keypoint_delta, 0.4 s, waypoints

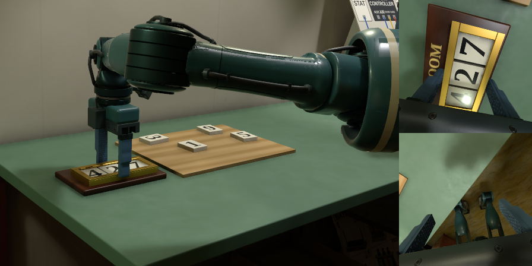R 481 104 1182, 0 100 0, 100 0 -1, 110. L -149 352 1020, 0 100 0, 63 0 -78, 72. Base. Camera 385, 1 27 96, 100 -5 0

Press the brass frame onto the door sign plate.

R499500500 L500515500491500510508500489
